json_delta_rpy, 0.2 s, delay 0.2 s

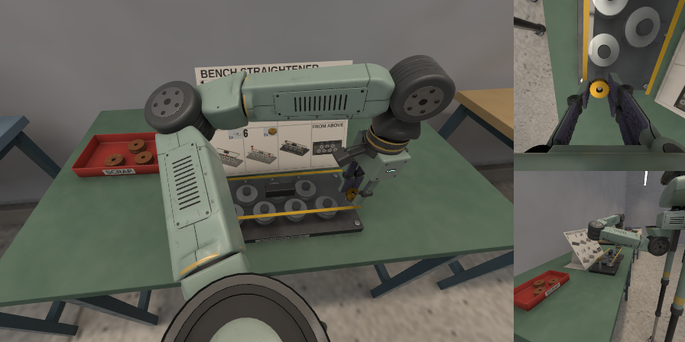R 486 -262 105, 0 0 -100, 100 7 0, 28. Base. Head -7 49. Camera 234 -10 496, 66 -8 -75, -12 -99 0

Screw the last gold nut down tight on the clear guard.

{"arm": {"position": {"x": 1.0, "y": 0.7, "z": 0.0}, "rotation": {"roll": 0.0, "pitch": 0.0, "yaw": 2.3}, "grip": 0.31}}
